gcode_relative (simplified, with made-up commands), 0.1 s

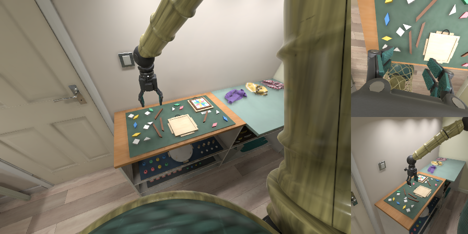R 672 42 265, -1 0 -100, 5 -100 0, 84. Base. Camera 132 -12 642, 73 -10 -68, -14 -99 0

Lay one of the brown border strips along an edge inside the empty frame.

G91 G1 X17.9 Y-12.1 Z-15.1 A0.1 B0.2 C0.6 S43.6
